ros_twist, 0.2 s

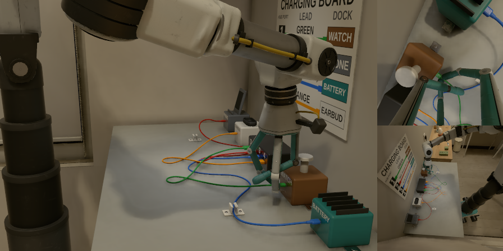R 467 -435 13, 11 5 -99, -97 21 -10, 37, tips 0 54 154, 5 9 171, -9 6 172. Base. Camera -8 -1018 362, 40 88 -27, 91 -41 0

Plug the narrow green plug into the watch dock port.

twist: {linear: {x: -0.020, y: 0.005, z: -0.008}, angular: {x: 0.00, y: 0.00, z: 0.00}}
gripper: {position: 0.029}
thumb: {thumb_x: 0.000, thumb_y: 0.000, thumb_z: 0.000}
index: {index_x: 0.000, index_y: 0.000, index_z: 0.000}
middle: {middle_x: 0.000, middle_y: 0.000, middle_z: 0.000}
cmd_vel: {linear: {x: 0.000, y: 0.000}, angular: {z: 0.00}}
